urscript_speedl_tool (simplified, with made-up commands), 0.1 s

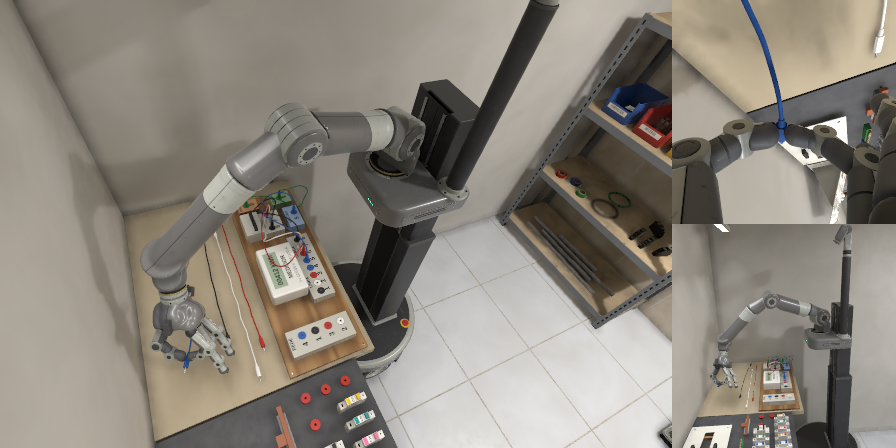R -264 952 329, 12 87 -47, 99 -13 1, 4, tips 0 -17 158, 30 95 176, 0 11 160, -30 95 176. Base. Camera 1952, 8 76 64, 99 -11 0

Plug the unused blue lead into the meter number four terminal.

speedl(in_tool([-0.014, 0.129, -0.147, 0.57, 0.09, -0.63]), a=5)
rq_move(255)
set_thumb([0.000, 0.020, -0.020])
set_index([0.000, 0.000, 0.000])
set_middle([0.000, -0.030, -0.030])
set_ring([0.000, 0.000, 0.000])
set_base([0.000, 0.000, 0.00])
